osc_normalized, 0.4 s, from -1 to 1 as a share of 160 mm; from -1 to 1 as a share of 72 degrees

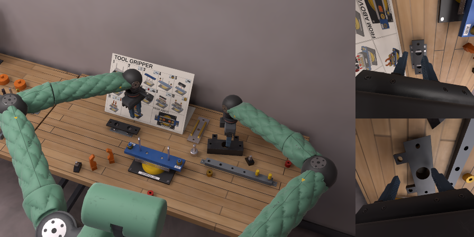R 877 -89 73, 0 -1 -100, -96 -28 0, 76. L 812 343 133, 0 0 -100, -95 30 0, 33. Base. Camera -379 -325 1566, 63 24 -74, 36 -93 0

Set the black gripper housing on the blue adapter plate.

[-0.037, 0.004, -0.008, 0.003, 0.000, -0.004, -0.38, -0.004, 0.000, 0.004, 0.000, 0.000, 0.000, 0.40, 0.000, 0.000, 0.000]
